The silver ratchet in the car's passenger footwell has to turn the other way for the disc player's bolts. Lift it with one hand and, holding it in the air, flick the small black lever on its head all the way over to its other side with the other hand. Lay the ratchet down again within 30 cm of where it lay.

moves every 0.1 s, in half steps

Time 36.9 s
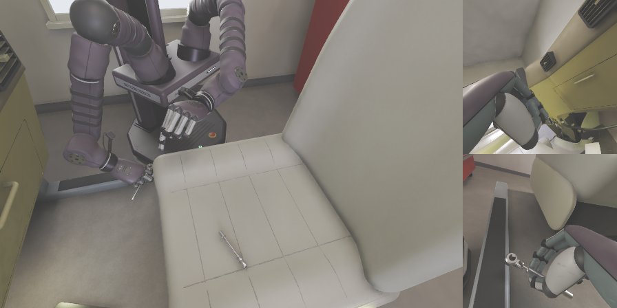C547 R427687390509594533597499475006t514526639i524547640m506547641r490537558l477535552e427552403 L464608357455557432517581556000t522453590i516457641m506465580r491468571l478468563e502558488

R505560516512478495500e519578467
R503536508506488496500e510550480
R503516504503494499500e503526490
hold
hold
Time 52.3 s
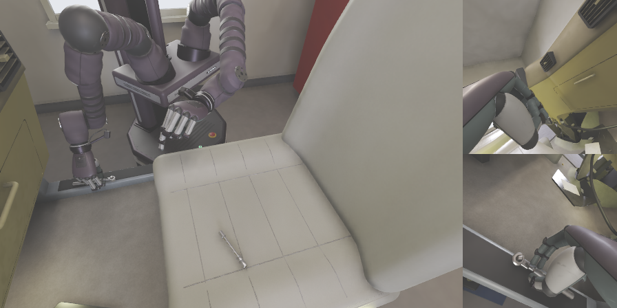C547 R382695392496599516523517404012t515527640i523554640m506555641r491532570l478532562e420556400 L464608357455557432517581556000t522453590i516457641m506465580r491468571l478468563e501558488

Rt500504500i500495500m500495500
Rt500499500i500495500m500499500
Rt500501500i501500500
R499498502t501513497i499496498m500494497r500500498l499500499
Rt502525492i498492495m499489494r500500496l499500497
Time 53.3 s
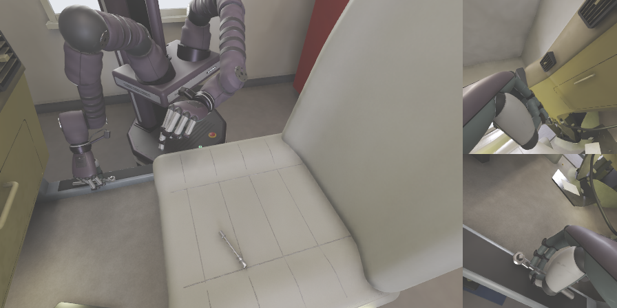C547 R382695392496599516523517404006t515531639i523551640m505552641r491533563l477533557e420556400 L464608357455557432517581556000t522453590i516457641m506465580r491468571l478468563e502558488

Rr500501497l500501497
hold
R502488496500502500500r500501497l500501497
R509472487499506497500
R523450476497510496500
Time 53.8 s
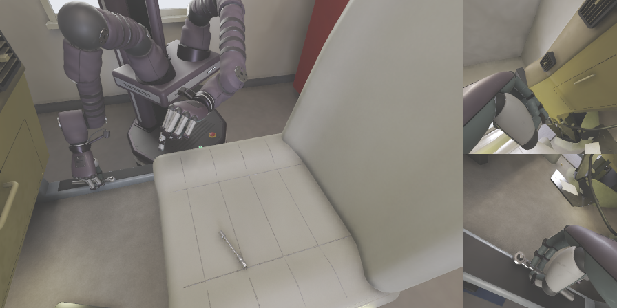C547 R383692390497599516521516404006t515531639i523551640m505552641r491534559l477535553e420555401 L464608357455557432517581556000t522453590i516457641m506465580r491468571l478468563e502558488

R540430464496512496500t502529489r500502499l500501499
R553416459493516496500
R561410457493516496500e525406568
R565410458493518496500
R569412460494518495500
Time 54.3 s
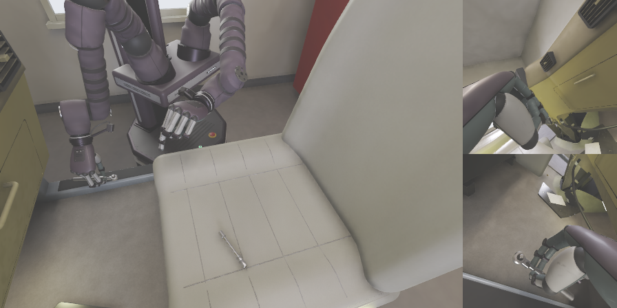C547 R393678382501599512512512401006t515531639i523551640m505552641r491536558l477536552e424537412 L464608357455557432517581556000t522453590i516457641m506465580r491468571l478468563e501558488

R569412460492518494500
R570412461491518491500
R570412463489518490500
R570412466489518490500
R570412466489518490500
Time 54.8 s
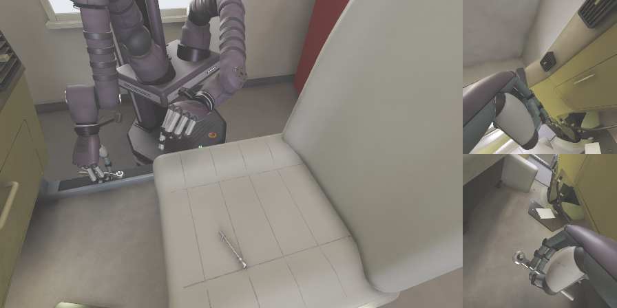C547 R407660373507600505499505400006t515531639i523551640m505552641r491536558l477536552e424521429 L464608357455557432517581556000t522453590i516457641m506465580r491468571l478468563e501558488

R570412467488518488500e511456572
R570410467487518487500e519464570
R569410469485518486500
R570408470486518484500 L496500504499502497500
R569408469484518483500 L488502507498506495500
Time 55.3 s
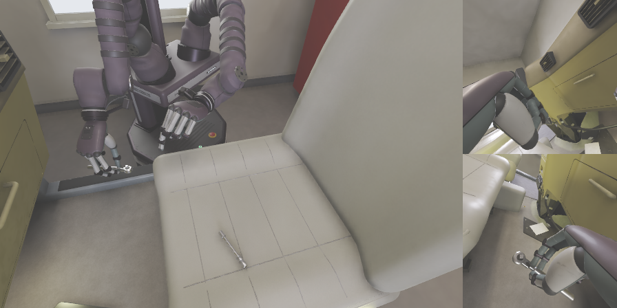C547 R422642366516598494486496401006t515531639i523551640m505552641r491536558l477536552e428513444 L464608357455557432518581556000t522453590i516457641m506465580r491468571l478468563e501558488

R568406471483518480500 L474508512495512491500
R564406474481518480500 L463512517494516486500
R558412477483516480500 L455516520491520482500
R546428483486512484500 L452518521490522479500
R532450489490508488500 L456516521491520482500
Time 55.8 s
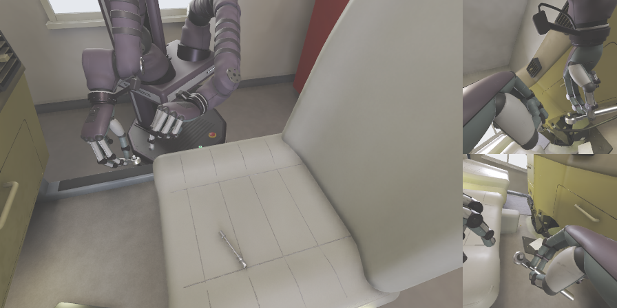C547 R436623359529594479472487405006t515531639i523551640m505552641r491536558l477536552e434509457 L456612361453559435534581549000t522453590i516457641m506465580r491468571l478468563e499558487

R515472496 L463514517494516486500
R504486500497502496500 L474508512495512491500
hold
hold
R501498503t501529489m500484491
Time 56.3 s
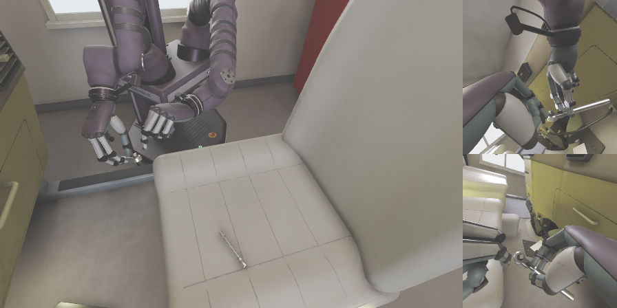C547 R437621358530592477470486405006t515531639i523551640m505552641r491536558l477536552e435509459 L452614362452560436541580544000t522453590i516457641m506465580r491468571l478468563e497559486

hold
hold
L480506508
L463512513501502498500
L452520512
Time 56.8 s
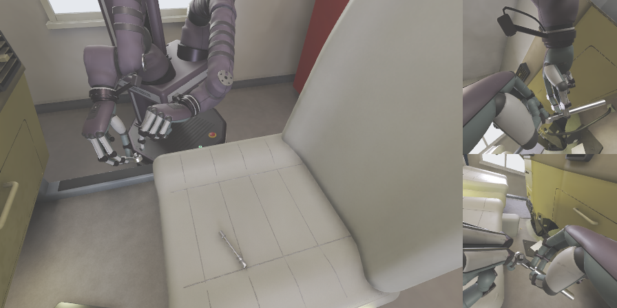C547 R437621358530592477471486405006t514531639i523551640m505552641r491536558l477536552e435509459 L449615363452560437541580544000t522453590i516457641m506465580r491468571l478468563e496559486

L457518506
L470516498
L480510495
L487506494
L492500494
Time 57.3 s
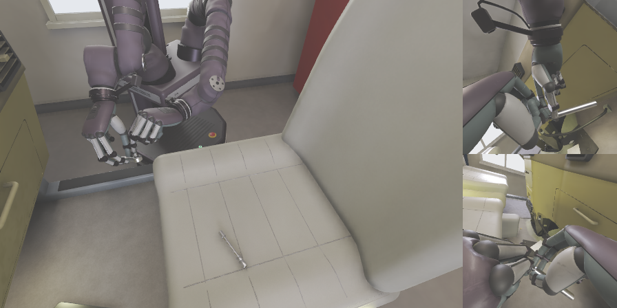C547 R437621358530592477471486405006t514531639i523551640m505552641r491536558l477536552e435509459 L443618363451561437542579544000t522453590i516457641m506465580r491468571l478468563e494561484

hold
hold
hold
L498498499
L498498499499500502500
L496498498
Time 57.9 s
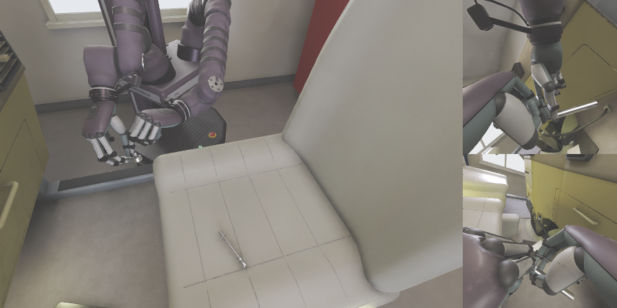C547 R437621358530592477471486405006t514531639i523551640m505552641r491536558l477536552e435509459 L443618362451560437542580544000t522453590i516457641m506465580r491468571l478468563e493562483

L496498498
L496498496
L494498495
L494498495
hold
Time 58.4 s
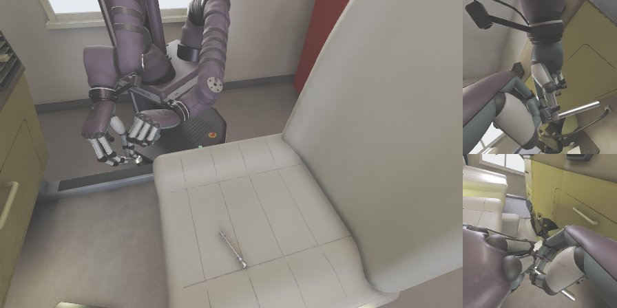C547 R437621358530593477470486405006t514531639i523551640m504552641r491536558l477536552e435509459 L442618361451560437541580544000t522453590i516460639m506465580r491468571l478468563e493563483

L496498498i499497502
Li499495502
hold
Li499494502
Li498493503
hold
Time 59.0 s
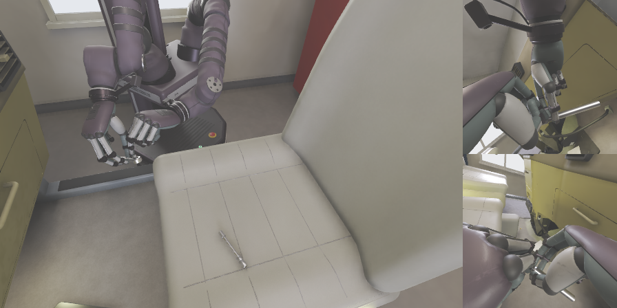C547 R437621358530593477470486406006t514531639i523552640m504552641r491536558l477536552e435509459 L442618360451560437541580544000t522453590i516460639m506465580r491468571l478468563e492563483

L496498498i498493503
L495498497i498492503
Rt500528489i497484492 L494496495
Li498492504
Li498491504
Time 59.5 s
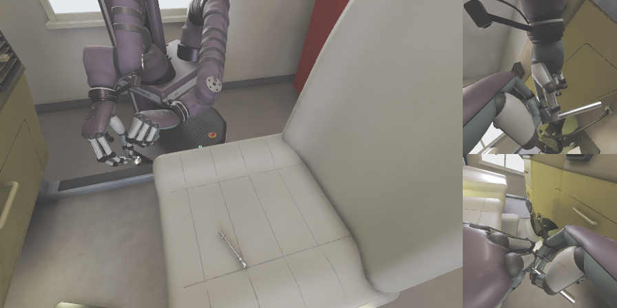C547 R437621358530592477470486406006t515532639i523553641m504552641r491536558l477536552e435509459 L442618360451560437541580544000t522453590i516460639m506465580r491468571l478468563e492563482

L495498497i498490504
hold
Li498492503
hold
hold
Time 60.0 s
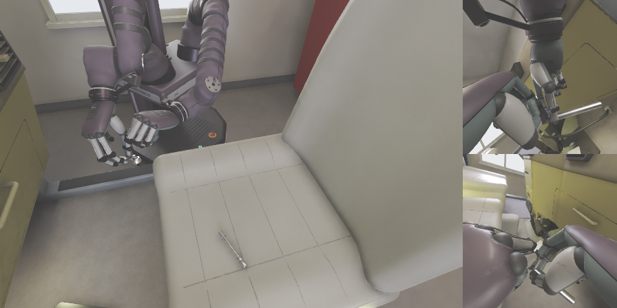C547 R437621358530592477470486406006t515532639i523553641m504552641r491536558l477536552e435509459 L441618360451560437541580544000t522453590i515457641m506465580r491468571l478468563e492564482

L500496504
L502496510
L506496514i499494502
L509492518
L520486519
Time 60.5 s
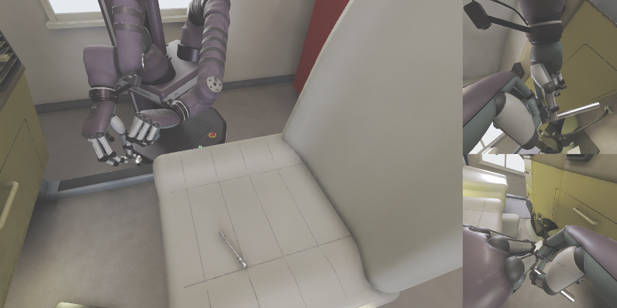C547 R437621358530592477470486405006t514531639i523552640m504552641r491536558l477536552e435509459 L442618361451560437541580544000t522453590i515453643m506465580r491468571l478468563e493562483

L529480519i499500500
L545474513i501504499
L554470504i501505498
L543476499
L525486499i500502499
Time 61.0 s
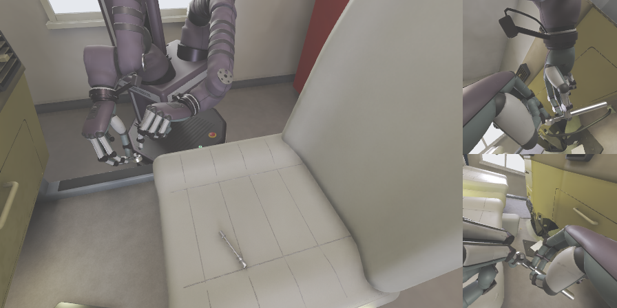C547 R437621358530593477471486405006t514531639i522552640m504552641r491536558l477536552e435509459 L450613363451560437541580544000t522453590i515456641m506465580r491468571l478468563e497559486

Li500501499
hold
hold
L499496502
Rt500527490m501483490
hold
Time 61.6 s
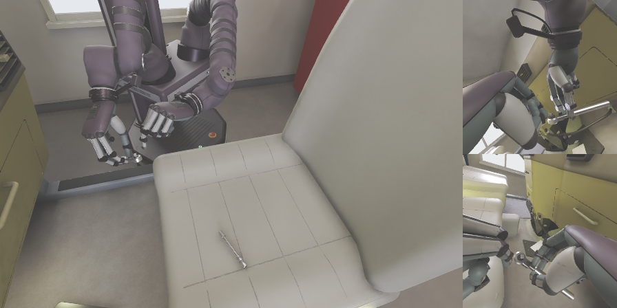C547 R437621358530592477471486405006t514531639i522552640m505552641r491536558l477536552e435509459 L451613363451560437541580544000t522453590i516457640m506465580r491468571l478468563e497559486

hold
Rt501529489i498486494m498484491 L499496502
hold
hold
R493516501501498507500t505529489i497489495 L518496518e507488508
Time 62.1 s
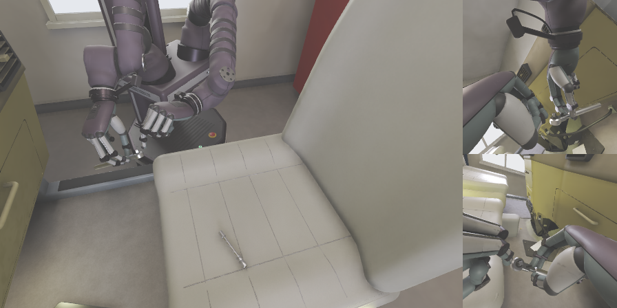C547 R437621358530592477471486405005t510530639i524548639m509553641r491536558l477536552e435509459 L451612362451560437541580544000t522453590i516457640m506465580r491468571l478468563e497559486

R485540499501494516500 L541494534e522476520
R474572498502488523500 L575492557e542464536
R468594498502482528500 L593494570e556462545
R466608497503478526500t507529489m497482490 L587492567e551466545
R466610497502474523500 L571494555
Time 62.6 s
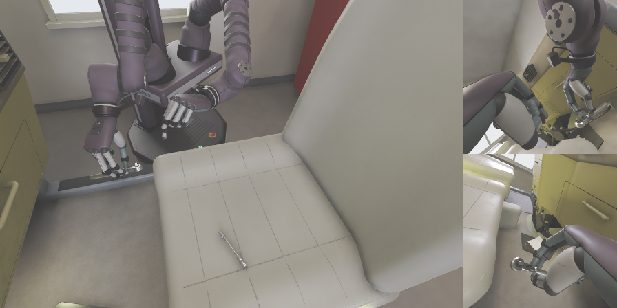C547 R433634358520596480479484403005t511530639i524548639m509553641r491536558l477536552e440515447 L463611371451560437541580544000t522453590i516457640m506465580r491468571l478468563e505552493

R469614496503472521500e516564390 L543496535
R470616494503468517500e520576387
R475620492504466515500t507530488e523588386
R476622490505466512500e518598391
R478620487507464512500
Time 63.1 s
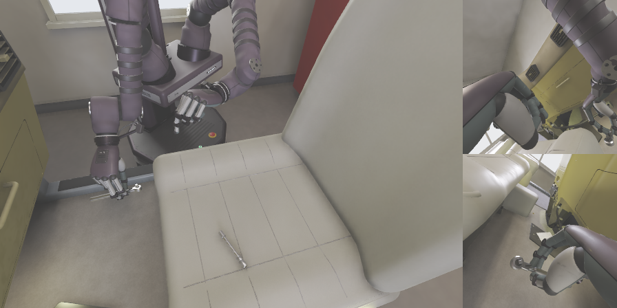C547 R426661356509599486506486401006t513530639i524549640m510553641r491536558l477536552e443530424 L470611376451560437541580544000t522453590i516457640m506465580r491468571l478468563e508550495

R479620483507466512500
R482620478509466513500
R485620477509468513500t507530489i496488494
R488620474509468513500t507530488m496482489e510618434
R490616475509472513500e512618444
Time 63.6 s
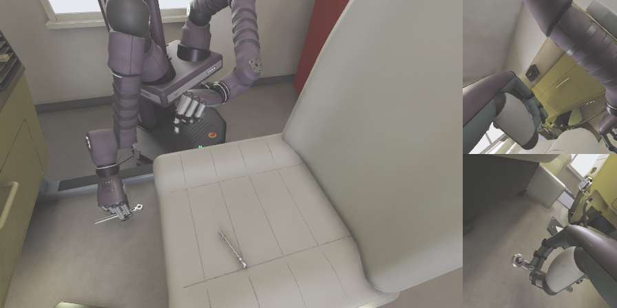C547 R422686352502600494530494405006t515530640i523550640m510552640r491536558l477536552e445553407 L470611376451560437541580544000t522453590i516457640m506465580r491468571l478468563e508550495

R493600479505478512500
R495578487503486508500
R499550493500492504500
R499530497
R500514500
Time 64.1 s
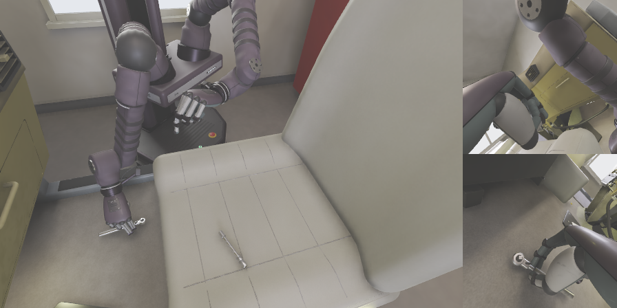C547 R421703349497600498541499409006t516530640i523550640m510552640r491536558l477536552e447568400 L470611376451560437541580544000t522453590i516457640m506465580r491468571l478468563e508550495

R499506502500500500500
hold
hold
hold
Rt506530488
hold
